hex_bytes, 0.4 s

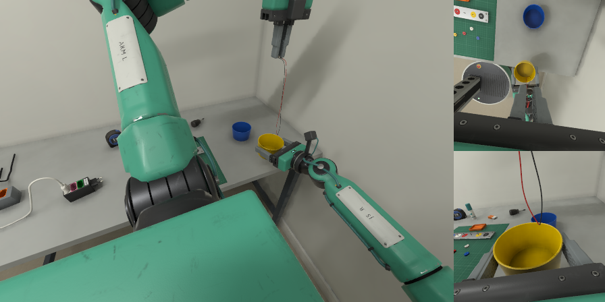R 150 419 485, -57 17 80, 82 -1 58, 88. L 141 132 538, 0 100 0, 92 0 38, 11. Camera 535, 0 68 73, 100 0 0

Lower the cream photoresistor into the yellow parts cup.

8008007FF8008008004A17907EF8077EB7FF95BFF5
